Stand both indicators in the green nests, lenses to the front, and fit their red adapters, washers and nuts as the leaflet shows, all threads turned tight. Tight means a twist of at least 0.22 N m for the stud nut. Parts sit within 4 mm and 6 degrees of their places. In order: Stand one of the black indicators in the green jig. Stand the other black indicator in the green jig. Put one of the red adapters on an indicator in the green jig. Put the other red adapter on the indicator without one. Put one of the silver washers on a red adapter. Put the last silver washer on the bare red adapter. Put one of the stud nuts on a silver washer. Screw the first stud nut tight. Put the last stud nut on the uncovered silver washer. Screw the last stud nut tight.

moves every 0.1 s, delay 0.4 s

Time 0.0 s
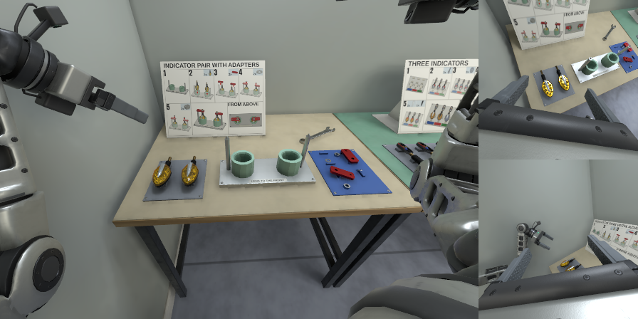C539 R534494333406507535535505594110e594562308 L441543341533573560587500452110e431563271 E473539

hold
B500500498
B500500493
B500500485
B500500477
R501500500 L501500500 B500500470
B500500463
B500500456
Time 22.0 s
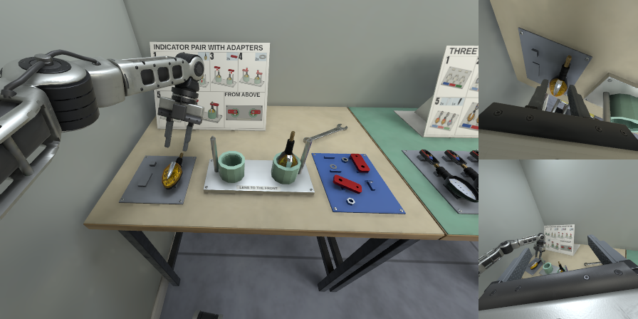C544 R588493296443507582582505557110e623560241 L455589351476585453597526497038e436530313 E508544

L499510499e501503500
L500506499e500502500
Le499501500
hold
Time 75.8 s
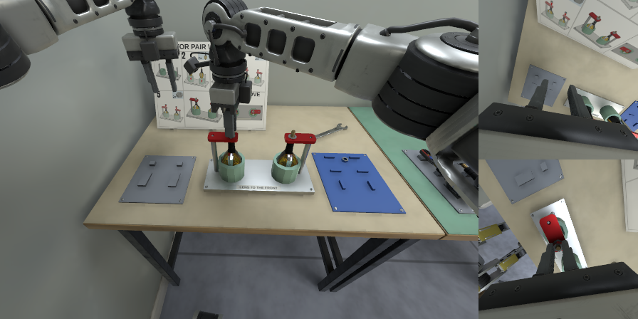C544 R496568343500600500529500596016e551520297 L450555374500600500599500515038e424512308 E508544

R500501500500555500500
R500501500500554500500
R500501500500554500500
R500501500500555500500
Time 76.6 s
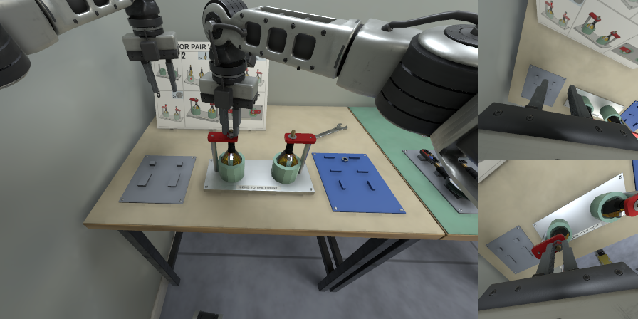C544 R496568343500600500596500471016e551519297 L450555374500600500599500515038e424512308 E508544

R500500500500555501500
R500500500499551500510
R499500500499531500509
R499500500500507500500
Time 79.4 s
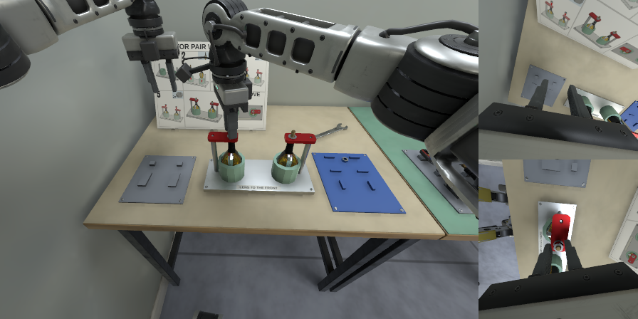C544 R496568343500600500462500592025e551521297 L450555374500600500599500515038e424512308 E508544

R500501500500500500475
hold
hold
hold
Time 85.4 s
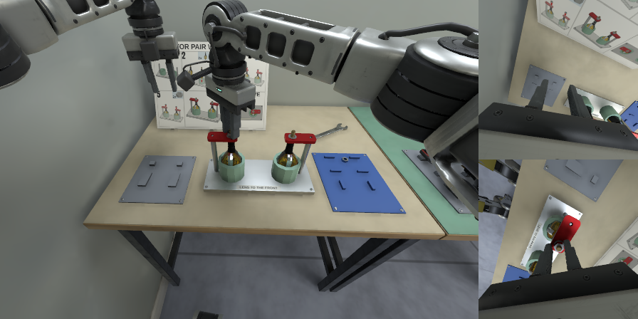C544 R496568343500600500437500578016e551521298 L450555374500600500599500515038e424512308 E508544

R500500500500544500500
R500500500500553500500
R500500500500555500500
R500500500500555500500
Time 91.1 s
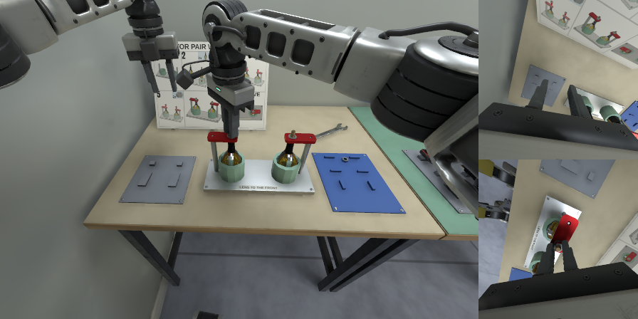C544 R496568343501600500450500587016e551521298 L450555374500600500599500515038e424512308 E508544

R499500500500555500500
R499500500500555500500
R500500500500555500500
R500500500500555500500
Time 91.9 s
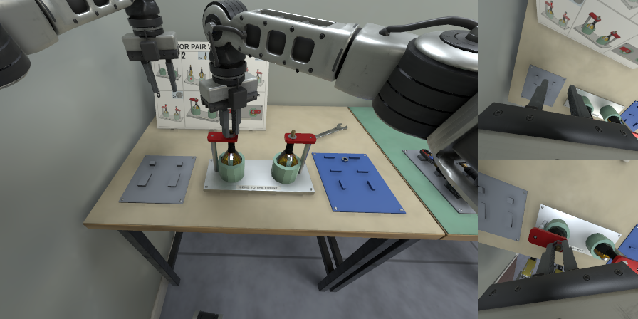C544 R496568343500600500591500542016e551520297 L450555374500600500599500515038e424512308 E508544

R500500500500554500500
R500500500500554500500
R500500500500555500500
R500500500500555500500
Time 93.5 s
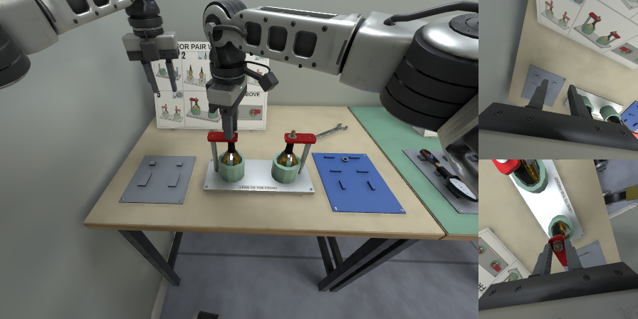C544 R496568343500600500478500402025e551517297 L450555374500600500599500515038e424512308 E508544

R500500500500447500500
R500500500500447500500
R500500500500447500500
R500500500500447500500
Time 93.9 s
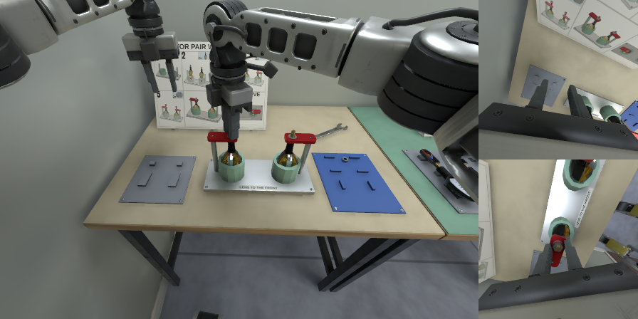C544 R496568343500600500554500416025e552518297 L450555374500600500599500515038e424512308 E508544

R500500500500447500500
R500500500501447500500
R500500500501447500500
R500500500500447500500
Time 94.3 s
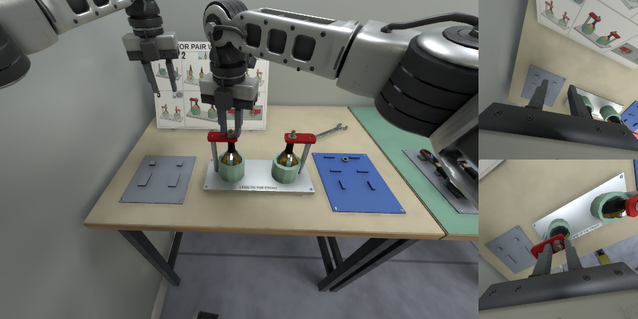C544 R496568343500600499598500481025e551519297 L450555374500600500599500515038e424512308 E508544

R500500500500447500500
R500500500500447500500
R500500501500447500500
R500500501500447500500
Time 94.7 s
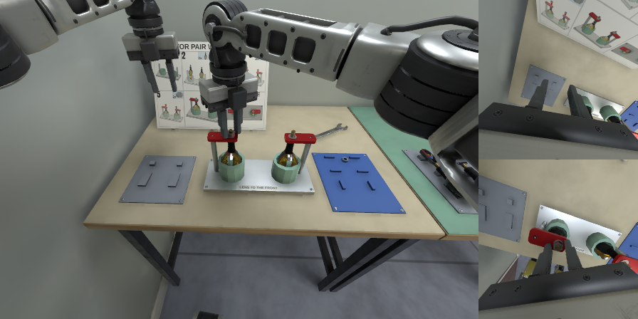C544 R496568343500600500581500558025e552520297 L450555374500600500599500515038e424512308 E508544

R500500500500447500500
R500500499500447500500
R500500500500455500500
R500501500500469500500
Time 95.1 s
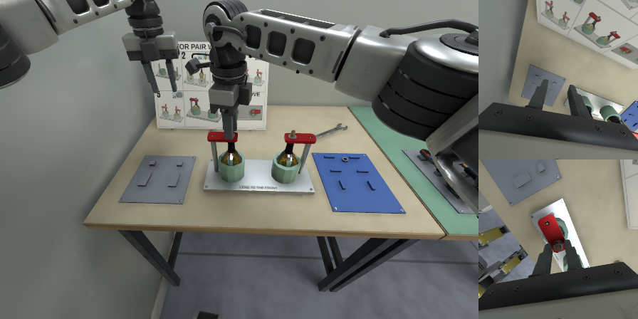C544 R496568343500600500514500599025e551520297 L450555374500600500599500515038e424512308 E508544

R500502500500482500500
hold
hold
hold
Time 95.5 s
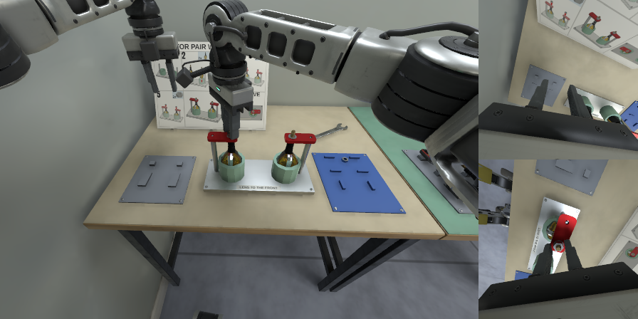C544 R496568343500600500446500584025e552521298 L450555374500600500599500515038e424512308 E508544

R500500500500500500475
hold
hold
hold
R500500500500513500500
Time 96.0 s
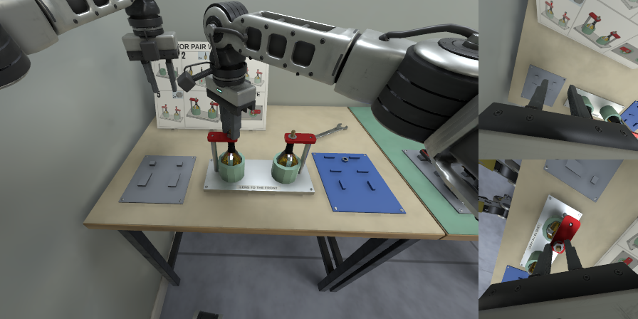C544 R496569343500600500437500578025e552521298 L450555374500600500599500515038e424512308 E508544

R500500500500535500500
R500500500500550500500
R500500500500554500500
R500500500500555500500
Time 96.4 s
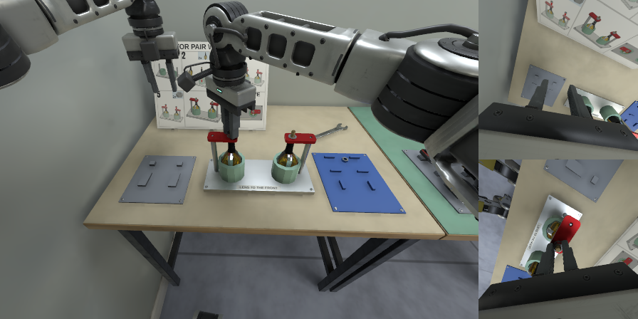C544 R496569343500600500439500579016e552521298 L450555374500600500599500515038e424512308 E508544

R500500500499555500500
R500499500499555500500
R500499499500555500500
R500500499500555500500
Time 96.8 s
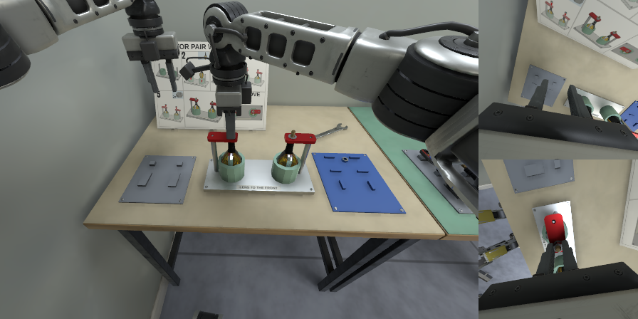C544 R496569343500600500508500600016e552521298 L450555374500600500599500515038e424512308 E508544

R500500500500555500500
R500500500500555500500
R500499500500554500500
R500499500500554500500
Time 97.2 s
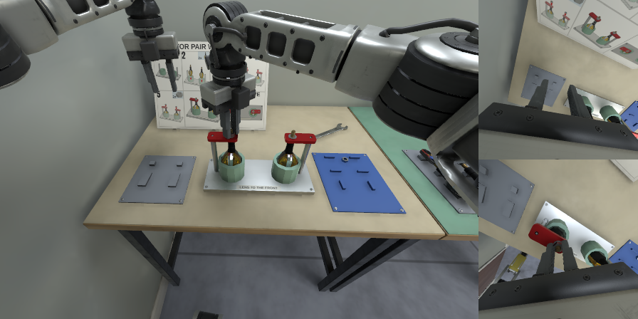C544 R496569343500600500580500560016e551520297 L450555374500600500599500515038e424512308 E508544

R500500500500555500500
R500500500500555500500
R500500500500555500500
R500500500500555500500
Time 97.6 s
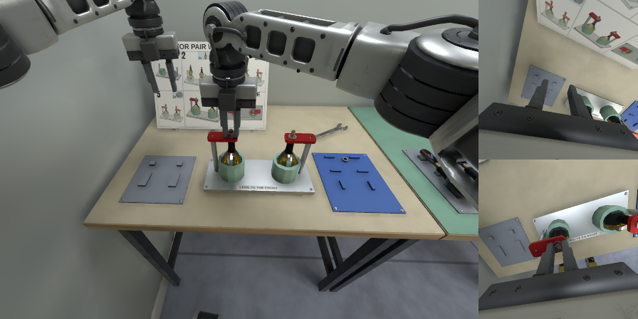C544 R496569343500600500598500482016e551519297 L450555374500600500599500515038e424512308 E508544

R500500500500555500500
R500499500500555500500
R500499500500555500500
R500500500500542500510
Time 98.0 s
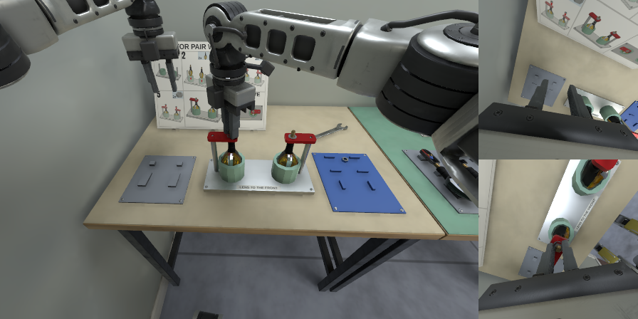C544 R496569343500600500552500415016e551518297 L450555374500600500599500515038e424512308 E508544

R500500500500520500509
hold
hold
R500500500500487500500
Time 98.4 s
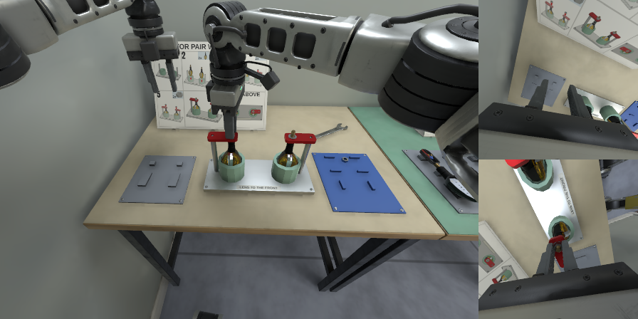C544 R496569343500600500474500403016e551517297 L450555374500600500599500515038e424512308 E508544

R500500500500465500500
R500500500500450500500
R500500500500446500500
R500500500500446500500
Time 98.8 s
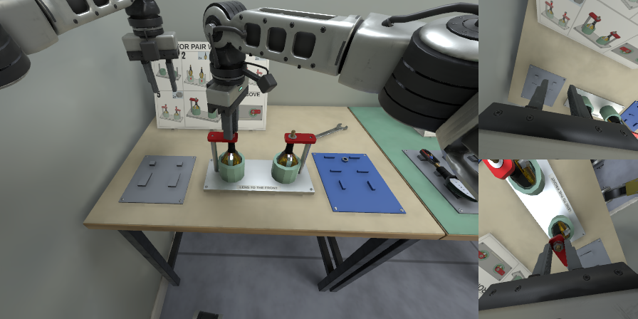C544 R496569343500600500467500406025e551517297 L450555374500600500599500515038e424512308 E508544

R500500500500445500500
R500500500500445500500
R500500500500445500500
R500500500500445500500
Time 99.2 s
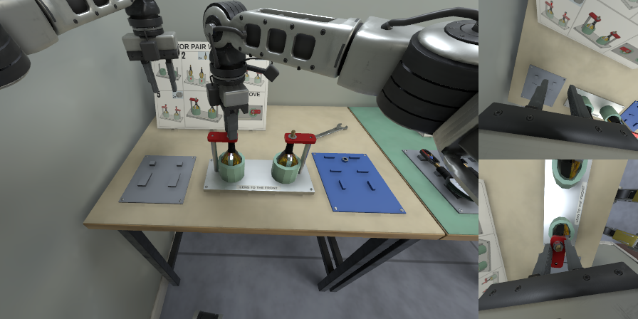C544 R496569343500600500529500404025e551518297 L450555374500600500599500515038e424512308 E508544

R500500500500445500500
R500500500500445500500
R500500500500445500500
R500500500500445500500
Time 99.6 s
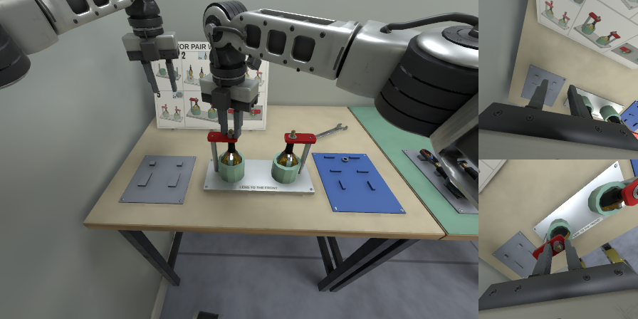C544 R496569343500600500594500467025e551519297 L450555374500600500599500515038e424512308 E508544

R500500500500445500500
R500500500500445500500
R500500500500446500500
R500500500500446500500
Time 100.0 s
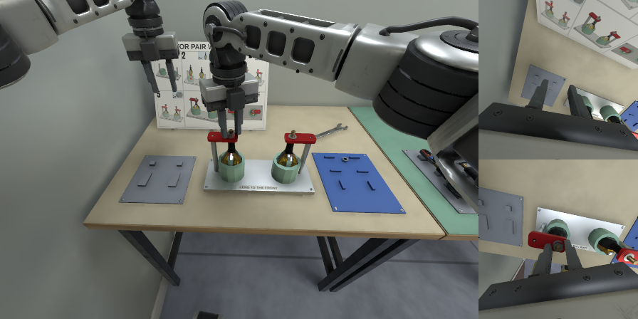C544 R496569343500600500588500548025e551520297 L450555374500600500599500515038e424512308 E508544

R500500500500445500500
R500500500500445500500
R500500500500445500500
R500500500500458500500
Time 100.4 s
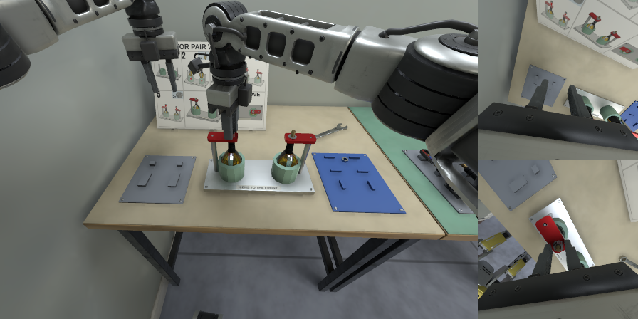C544 R496569343500600500533500594025e551520297 L450555374500600500599500515038e424512308 E508544

R500500500500480500500
hold
hold
R500501500500500500475
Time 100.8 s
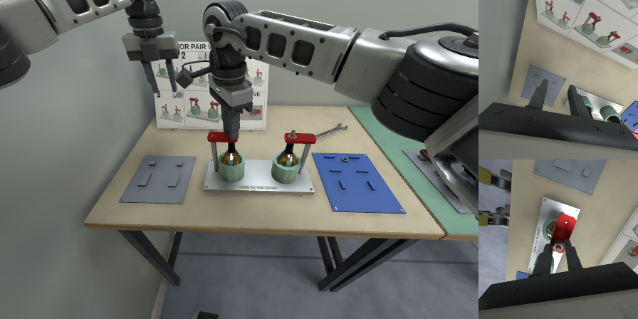C544 R496569343500600500445500584025e551521298 L450555374500600500599500515038e424512308 E508544

hold
R500500500
hold
R500500500500504500500
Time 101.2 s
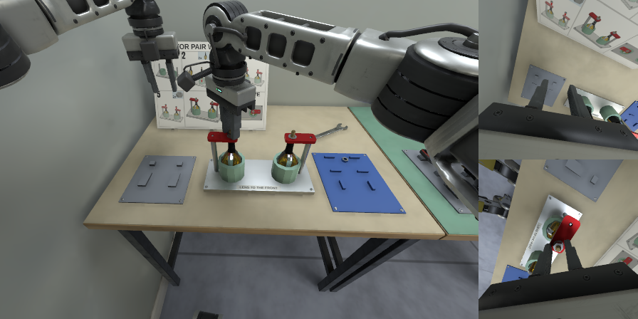C544 R496569343500600500437500578025e552521298 L450555374500600500599500515038e424512308 E508544

R500500500500521500500
R500500500500539500500
R500500500500548500500
R500500500500549500500
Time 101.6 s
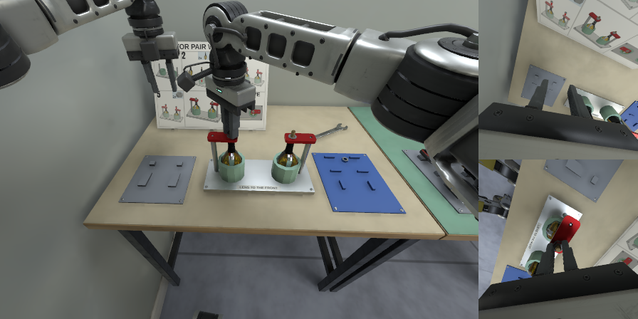C544 R496569343500600500437500578016e552521298 L450555374500600500599500515038e424512308 E508544

R500500500500549500500
R500500500500549500500
R500500500500549500500
R500500500500550500500
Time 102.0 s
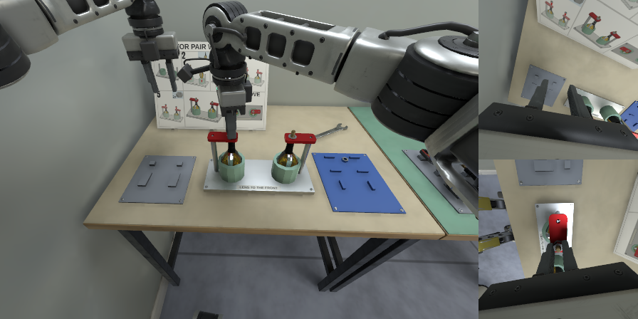C544 R496569343500600500482500598016e551521297 L450555374500600500599500515038e424512308 E508544

R500500499500550500500
R500500499500549500500
R500500500500549501500
R500500500500549501500
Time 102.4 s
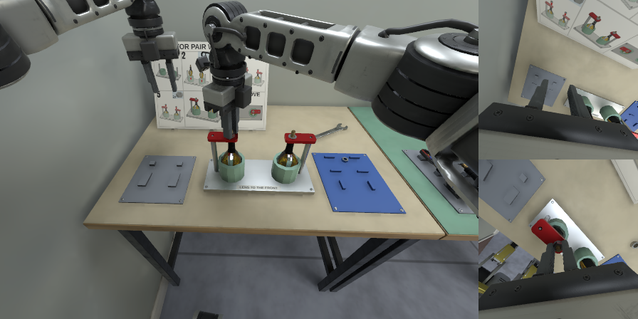C544 R496569343500600500562500579016e551520297 L450555374500600500599500515038e424512308 E508544

R500500500500549500500
R499500500499550500500
R499500500500550500500
R500500500500549500500
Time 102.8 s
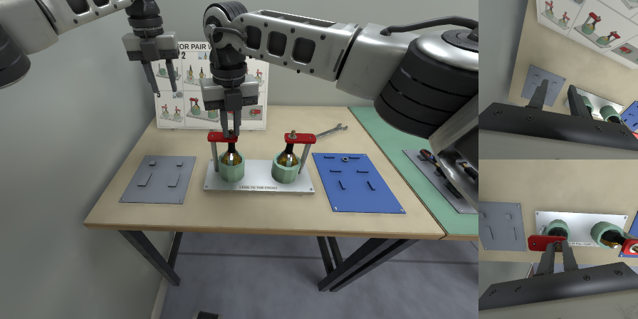C544 R496569343500600500599500515016e552520297 L450555374500600500599500515038e424512308 E508544

R500500500500549501500
R500500500500546501500
R500500500500529500500
R500500500500511500500
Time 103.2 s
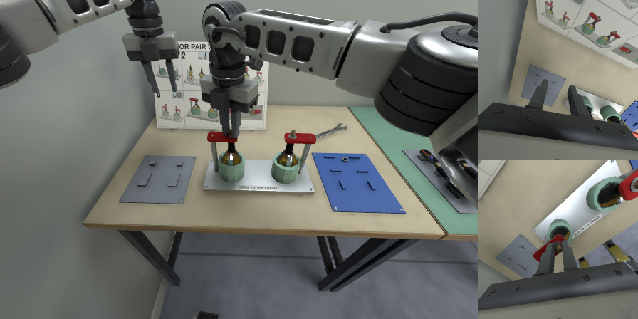C544 R496569343501600500583500444016e551519297 L450555374500600500599500515038e424512308 E508544

hold
hold
R500500500500502500512
hold
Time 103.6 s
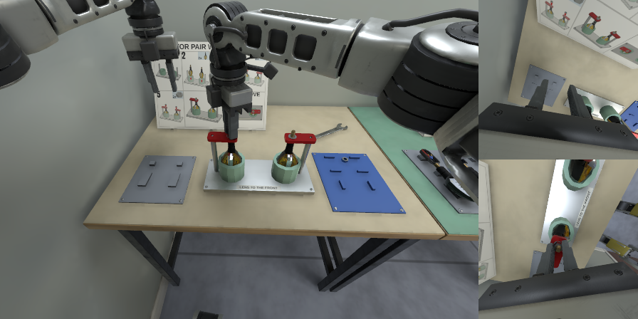C544 R496569343500600500544500410016e552518297 L450555374500600500599500515038e424512308 E508544

hold
hold
R500498501
R500490501
R501482500
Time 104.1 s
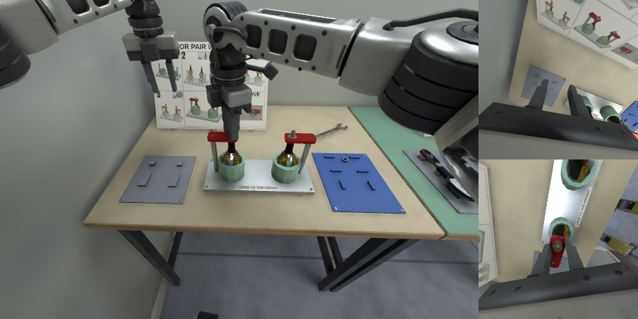C544 R496569343500600500542500409028e552518297 L450555374500600500599500515038e424512308 E508544

R510480502500499500500
R521484506500498500497
R535489510500497500500
R546494513499497500500
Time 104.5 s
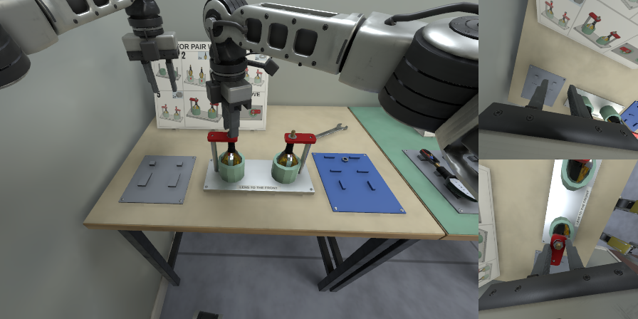C544 R496566343500600500542500409028e551517297 L450555374500600500599500515038e424512308 E508544

R553497515500497500500
R556501514500498500500
R557506512
R556512510
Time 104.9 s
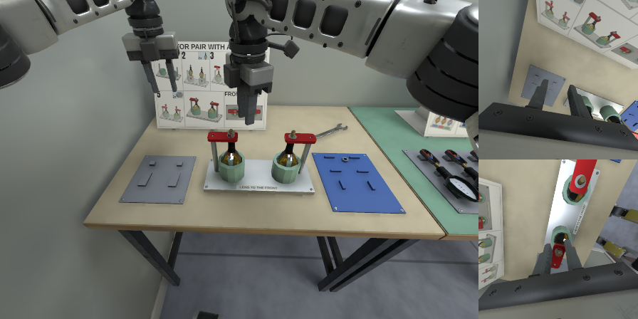C544 R508560346500600500545500411025e557514296 L450555374500600500599500515038e424512308 E508544

R555518508500502499500
R554522507500504499500
R553525506500505500500
R551527504500505500500
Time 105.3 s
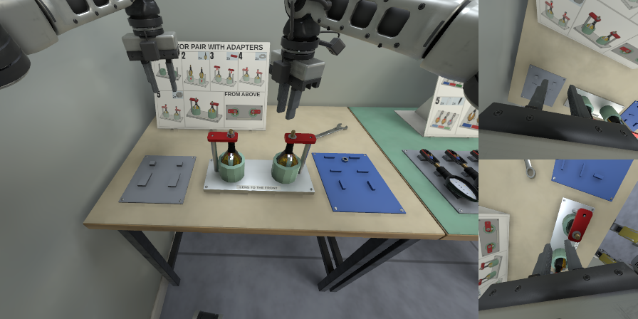C544 R532561352499600500547500412025e573515295 L450555374500600500599500515038e424512308 E508544

R550530503500505500500
R550530503500506500500
R547528503500506500500
R541525502500505500500
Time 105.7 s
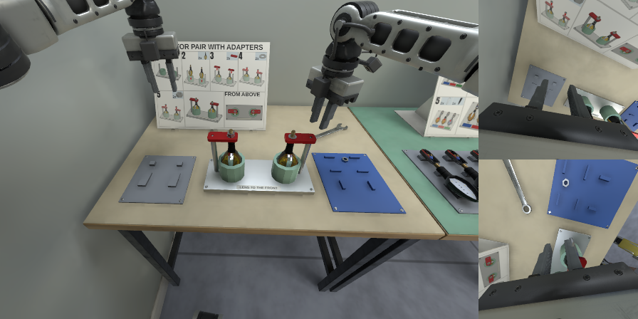C544 R556571355500600500541500409025e587520291 L450555374500600500599500515038e424512308 E508544

R530518501500503499500
R520512501501502499500
R510506501
hold
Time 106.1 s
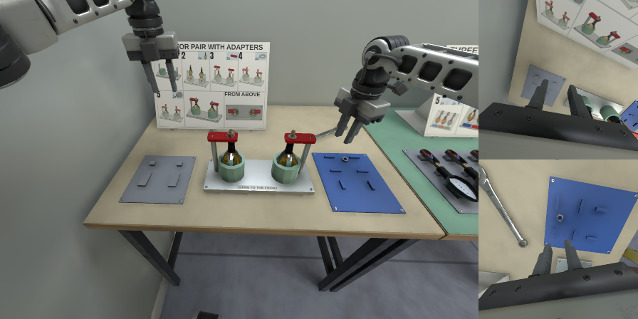C544 R577584356499600500534500406025e596527287 L450555374500600500599500515038e424512308 E508544

hold
hold
hold
R500500500
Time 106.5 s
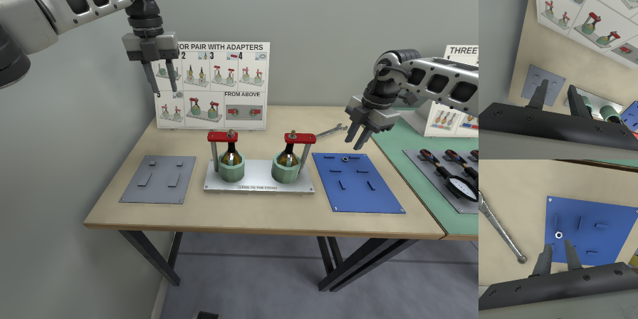C544 R585588357500600500531500405025e598530286 L450555374500600500599500515038e424512308 E508544

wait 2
R500512499500501500500
R501524499
R501529499499501500500
R500527500
R500521500
R500514500
